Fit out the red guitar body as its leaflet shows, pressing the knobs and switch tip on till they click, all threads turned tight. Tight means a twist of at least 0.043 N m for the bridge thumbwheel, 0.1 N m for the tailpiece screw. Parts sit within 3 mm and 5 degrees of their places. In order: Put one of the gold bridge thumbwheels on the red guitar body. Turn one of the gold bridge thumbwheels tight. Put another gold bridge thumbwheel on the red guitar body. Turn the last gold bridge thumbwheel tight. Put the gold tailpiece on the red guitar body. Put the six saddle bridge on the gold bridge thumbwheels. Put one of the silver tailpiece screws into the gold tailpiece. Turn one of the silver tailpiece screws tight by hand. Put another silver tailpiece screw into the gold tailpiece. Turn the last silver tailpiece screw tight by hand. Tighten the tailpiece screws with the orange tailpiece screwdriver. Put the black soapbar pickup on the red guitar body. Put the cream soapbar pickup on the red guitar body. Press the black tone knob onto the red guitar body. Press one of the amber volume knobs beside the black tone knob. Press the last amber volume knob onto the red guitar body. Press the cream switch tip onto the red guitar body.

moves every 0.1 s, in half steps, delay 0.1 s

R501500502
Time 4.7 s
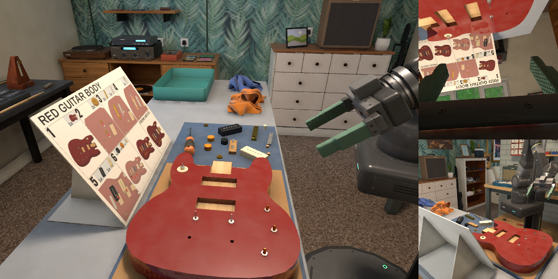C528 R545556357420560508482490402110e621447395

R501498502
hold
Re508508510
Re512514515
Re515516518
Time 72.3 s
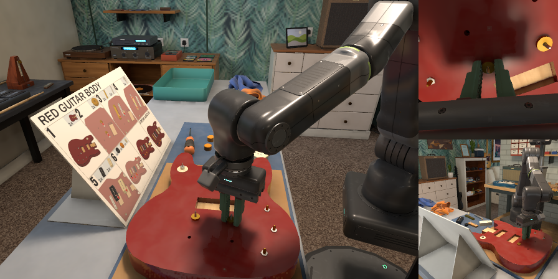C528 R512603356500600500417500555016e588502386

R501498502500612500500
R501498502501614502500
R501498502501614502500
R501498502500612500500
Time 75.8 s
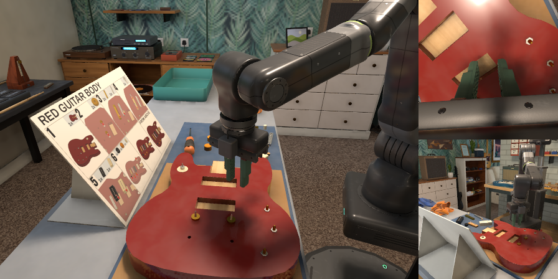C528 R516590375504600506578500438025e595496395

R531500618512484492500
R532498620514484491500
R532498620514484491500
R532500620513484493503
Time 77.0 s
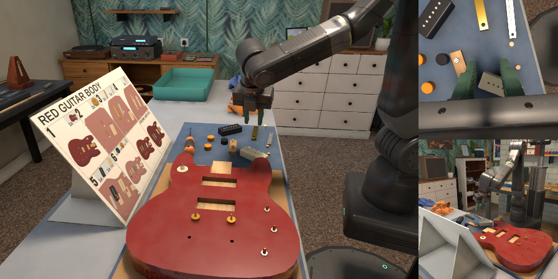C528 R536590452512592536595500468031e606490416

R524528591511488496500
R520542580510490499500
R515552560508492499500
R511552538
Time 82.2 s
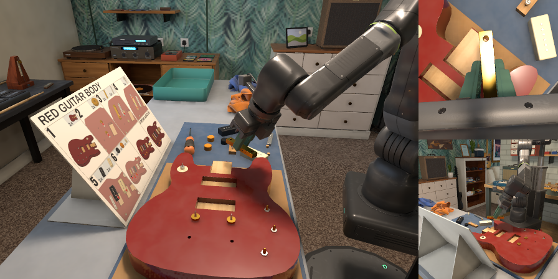C528 R519590406471588537578499563017e611489406

R464500387498460501500
R464500387498458501500
R464502387500458500500
R465502389500460500500
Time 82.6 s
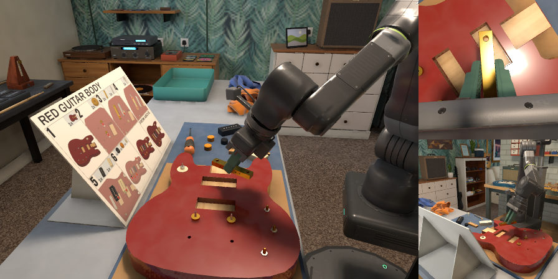C528 R511590381461588526555500584017e607491398

R466502393498460501500
R468504399498462501500
R471512406498466501500
R472522416498468501500
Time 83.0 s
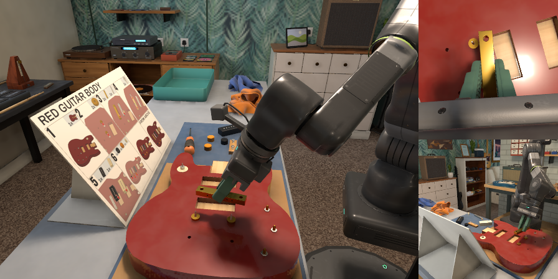C528 R504591358455588514528500596017e602495390

R479530435498474501500
R487536456500484500500
R492530477500492500500
R497522492
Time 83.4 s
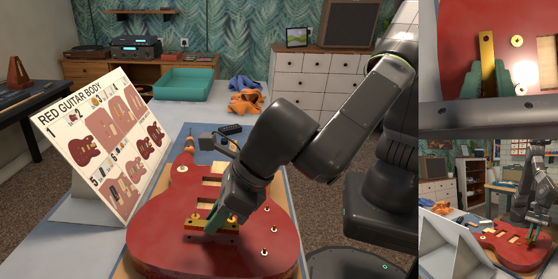C528 R500598345454589506513499599017e596500382

hold
hold
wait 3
R501498504
hold
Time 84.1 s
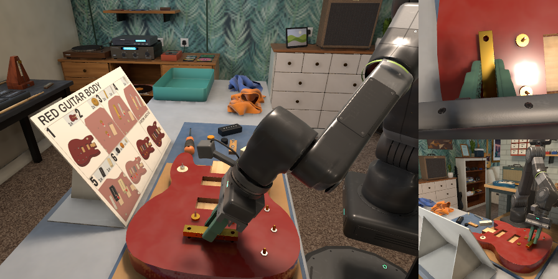C528 R500600344454589506512500599017e595501381

hold
hold
R501504502
R501508502
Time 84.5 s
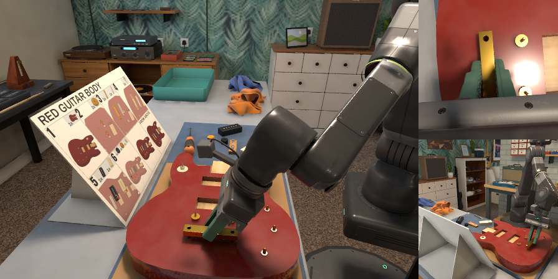C528 R500600345454589506512500599017e595501381

R501508502
R501506502
R501506502
R501506502
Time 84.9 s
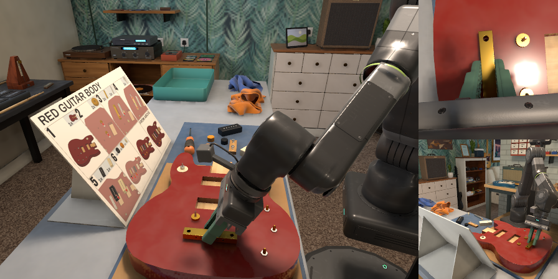C528 R499602345454589506512500599017e594501380

hold
hold
R503500501500500500512
hold
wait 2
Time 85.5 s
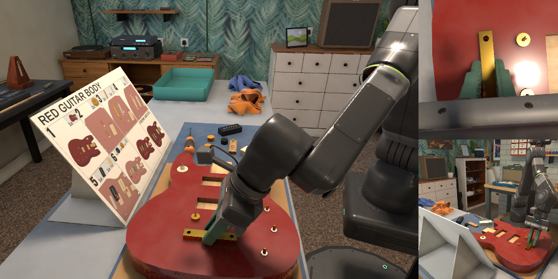C528 R499603345454589506512500599017e593501380

hold
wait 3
R500484500
R501468504
R511452519500508500500
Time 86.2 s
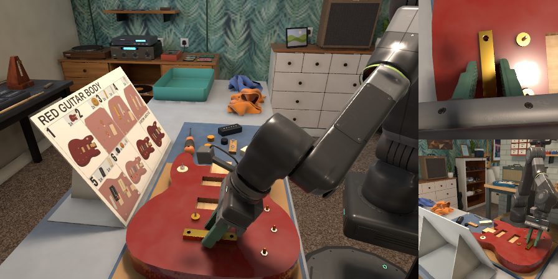C528 R499602345454589506512500599029e594501380

R521446541500516500500
R534456571500528500500
R544472595500540500500
R548486606500546500500
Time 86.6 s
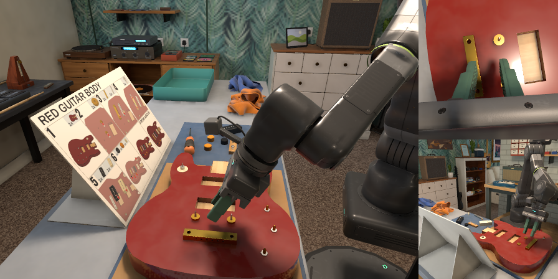C528 R503592354455589511524500597029e600496387

R549496608500548500500
R549500608500548500500
R551500609500546500500
R551498609502546499500
